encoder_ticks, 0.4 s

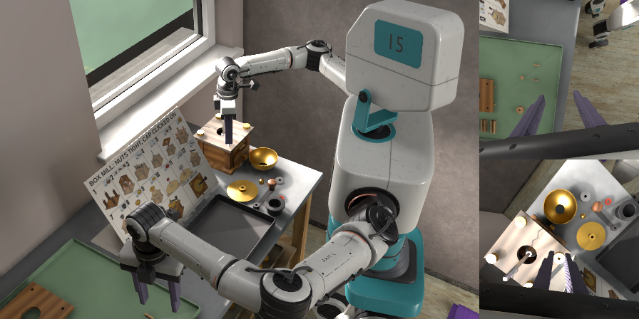R joints 88 52 -86 91 -91 92 -157, 502 -303 149, 0 0 -100, -27 96 0, 23. L joints 124 62 -121 91 -74 90 -67, 470 400 227, 0 0 -100, -100 3 0, 64. Torso joints 375. Base. Camera 137 1009 1215, 18 -74 -65, -97 -24 0
3054,2643,1067,3082,1013,3100,258,23,3464,2750,666,3078,1202,3069,1283,64,375,0,0,2048

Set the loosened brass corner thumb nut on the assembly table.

3055,2661,1071,3115,1016,3106,369,0,3465,2751,667,3080,1202,3069,1284,64,375,0,0,2048
